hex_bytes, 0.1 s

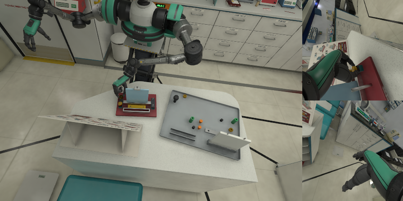R -609 647 804, 0 100 1, -45 1 -89, 96, tips 15 -12 123, 21 106 124, 4 106 125, -13 107 122, -28 104 102. L -127 814 567, 11 83 -55, 97 3 24, 7, tips 18 -31 124, 15 -61 125, 7 -44 68, -10 -40 60, -21 -40 54. Base. Camera 868, 7 83 55, 100 -8 0

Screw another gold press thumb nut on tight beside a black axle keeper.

8008008008008008000008008008008008008008008008008008008008008008008077FE7F88788088B4FFF7FC82580D7FF7E480E8008008008017F57E97FD7F37F7800800800
